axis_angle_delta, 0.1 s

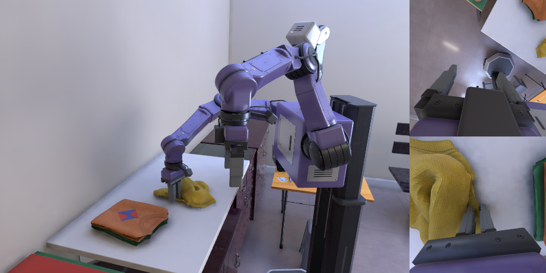R 562 24 21, 0 0 -100, 63 78 -1, 16. L 394 435 308, 0 0 -100, 0 -100 0, 94. Base. Camera 491 1102 610, -4 -95 -30, -100 4 0

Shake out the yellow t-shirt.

right position: 0.0 0.0 -0.2; rotation: 0.89 -0.09 0.44 0.1; gripper: 1.1
left position: 0.1 0.0 0.0
base: 0.0 0.0 0.0
